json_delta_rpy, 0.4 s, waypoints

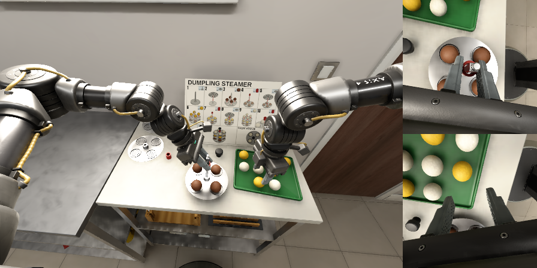R 441 -169 106, 1 0 -100, -96 -30 -1, 50. L 452 15 125, -7 -57 -82, -99 13 0, 21. Base. Camera 132 7 583, 71 7 -70, 9 -100 0

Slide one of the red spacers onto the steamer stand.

{"right": {"position": {"x": -13.6, "y": 13.6, "z": 31.7}, "rotation": {"roll": 0.0, "pitch": -0.1, "yaw": -15.9}}, "left": {"position": {"x": 0.3, "y": 0.4, "z": -54.6}, "rotation": {"roll": 0.0, "pitch": 0.0, "yaw": 0.5}, "grip": 0.00}, "base": {"forward": 0.1, "left": 0.0, "turn_left": 0.0}}
